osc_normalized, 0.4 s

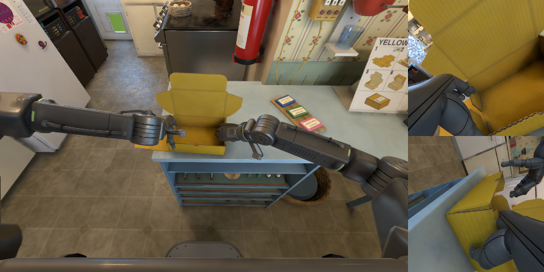R 526 -84 825, 51 -3 -86, 7 100 1, 3, tips 11 37 101, 16 52 104, 3 53 104, -11 53 102, -24 53 92. L 501 110 883, 9 -13 -99, -99 -7 -8, 81, tips 12 12 103, 17 -85 106, 3 -89 104, -10 -89 102, -23 -88 86. Base. Head 0 52. Camera 143 1 1344, 60 0 -80, 0 -100 0

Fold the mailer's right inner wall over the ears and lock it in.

[0.000, 0.000, 0.000, 0.000, 0.000, 0.000, 1.00, 0.000, 0.000, 0.000, 0.000, 0.000, 0.000, 0.000, 0.000, 0.000, 0.000, 0.000, 0.000, 0.000, 0.000, 0.000, 0.050, -0.052, 0.024, -0.001, 0.037, -0.377, -0.91, -0.002, -0.009, 0.001, 0.005, 0.007, 0.003, 0.000, -0.003, 0.002, 0.000, 0.011, -0.001, 0.000, -0.002, 0.000, 0.000, 0.000, 0.000, 0.000, 0.000]
